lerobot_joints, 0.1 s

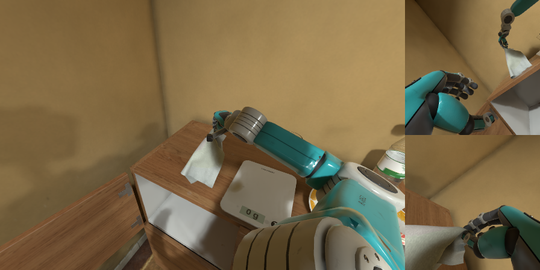R joints -47 57 66 114 33 -52 45, 274 -479 959, 37 -32 -87, 65 -58 49, 0, tips 10 31 80, 13 39 82, 3 40 82, -8 35 81, -18 36 72. L joints 45 50 -78 106 6 27 53, 290 -9 860, 8 -82 -56, -26 52 -81, 34, tips 10 -9 82, 14 -53 83, 2 -53 83, -8 -54 80, -18 -55 72. Torso joints 314. Head -60 33. Camera 90 -79 1224, 42 -73 -55, -87 -50 0
{"right_j1.pos": -47.0, "right_j2.pos": 56.6, "right_j3.pos": 66.0, "right_j4.pos": 114.5, "right_j5.pos": 33.1, "right_j6.pos": -51.7, "right_j7.pos": 45.3, "right_grip.pos": 0, "right_thumb_x.pos": 9.9, "right_thumb_y.pos": 30.5, "right_thumb_z.pos": 79.5, "right_index_x.pos": 12.9, "right_index_y.pos": 38.9, "right_index_z.pos": 82.4, "right_middle_x.pos": 2.8, "right_middle_y.pos": 40.2, "right_middle_z.pos": 81.8, "right_ring_x.pos": -8.0, "right_ring_y.pos": 35.1, "right_ring_z.pos": 80.7, "right_little_x.pos": -18.4, "right_little_y.pos": 35.7, "right_little_z.pos": 72.1, "left_j1.pos": 45.3, "left_j2.pos": 50.1, "left_j3.pos": -77.8, "left_j4.pos": 106.0, "left_j5.pos": 5.9, "left_j6.pos": 26.6, "left_j7.pos": 52.8, "left_grip.pos": 54, "left_thumb_x.pos": 9.6, "left_thumb_y.pos": -8.9, "left_thumb_z.pos": 81.9, "left_index_x.pos": 14.0, "left_index_y.pos": -53.3, "left_index_z.pos": 82.6, "left_middle_x.pos": 2.4, "left_middle_y.pos": -52.8, "left_middle_z.pos": 82.8, "left_ring_x.pos": -8.3, "left_ring_y.pos": -53.7, "left_ring_z.pos": 80.3, "left_little_x.pos": -18.3, "left_little_y.pos": -54.9, "left_little_z.pos": 72.3, "t1.pos": 313.8, "pan.pos": -60.0, "tilt.pos": 33.0}

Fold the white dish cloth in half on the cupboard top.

{"right_j1.pos": -45.1, "right_j2.pos": 57.2, "right_j3.pos": 64.0, "right_j4.pos": 116.1, "right_j5.pos": 28.2, "right_j6.pos": -57.9, "right_j7.pos": 51.1, "right_grip.pos": 0, "right_thumb_x.pos": 11.9, "right_thumb_y.pos": 40.0, "right_thumb_z.pos": 74.9, "right_index_x.pos": 13.1, "right_index_y.pos": 29.6, "right_index_z.pos": 78.8, "right_middle_x.pos": 3.3, "right_middle_y.pos": 37.6, "right_middle_z.pos": 80.6, "right_ring_x.pos": -8.0, "right_ring_y.pos": 35.9, "right_ring_z.pos": 80.7, "right_little_x.pos": -18.3, "right_little_y.pos": 35.7, "right_little_z.pos": 72.1, "left_j1.pos": 45.3, "left_j2.pos": 50.1, "left_j3.pos": -77.8, "left_j4.pos": 106.0, "left_j5.pos": 5.9, "left_j6.pos": 26.6, "left_j7.pos": 52.8, "left_grip.pos": 55, "left_thumb_x.pos": 9.7, "left_thumb_y.pos": -8.8, "left_thumb_z.pos": 81.9, "left_index_x.pos": 13.9, "left_index_y.pos": -52.9, "left_index_z.pos": 82.6, "left_middle_x.pos": 2.4, "left_middle_y.pos": -53.1, "left_middle_z.pos": 82.8, "left_ring_x.pos": -8.2, "left_ring_y.pos": -53.3, "left_ring_z.pos": 80.3, "left_little_x.pos": -18.3, "left_little_y.pos": -54.8, "left_little_z.pos": 72.3, "t1.pos": 313.7, "pan.pos": -59.9, "tilt.pos": 33.1}
